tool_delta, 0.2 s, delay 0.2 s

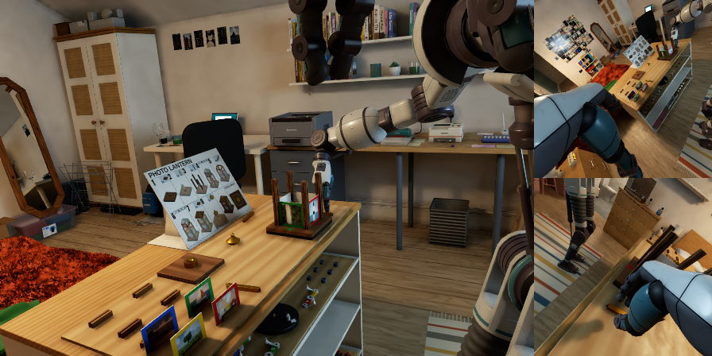R 179 517 1494, 0 100 0, -35 0 -94, 25, tips 21 35 153, 34 81 154, 9 81 154. L 95 -4 292, 0 100 0, 59 0 -81, 119, tips 22 14 152, 30 -130 154, 6 -130 154. Base. Camera 568, -2 25 97, 100 8 0

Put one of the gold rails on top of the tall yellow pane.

R500500511501500500500t500499500 L500500500
